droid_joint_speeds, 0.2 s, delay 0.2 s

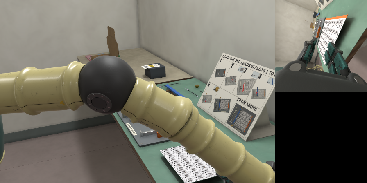R joints 106 38 12 61 -137 89 135, 838 -414 89, 2 97 -23, 0 -23 -97, 36. Torso joints 605. Base. Camera 356 -1127 642, 28 90 -33, 95 -32 -7

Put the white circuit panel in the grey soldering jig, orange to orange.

[-0.19, -0.08, 0.02, -0.08, 0.09, -0.01, -0.10, 0.82, 0.001, 0.000, 0.000, 0.00]
